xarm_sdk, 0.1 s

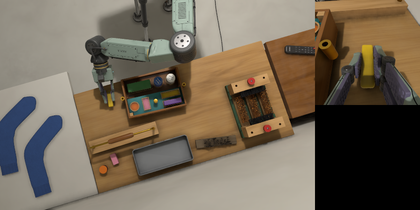R 600 -470 837, 79 -16 -59, -20 -98 0, 21. Base. Camera 817 -311 1923, -10 4 -99, 34 94 0
arm.set_servo_cartesian([599.7, -470.1, 836.9, 179.9, -54.2, -11.5])
arm.set_gripper_position(149)
base.move(0.0, 0.0, 0.0)

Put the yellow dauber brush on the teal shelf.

arm.set_servo_cartesian([600.3, -468.9, 870.8, 179.8, -54.2, -11.5])
arm.set_gripper_position(85)
base.move(0.0, -0.1, 0.0)
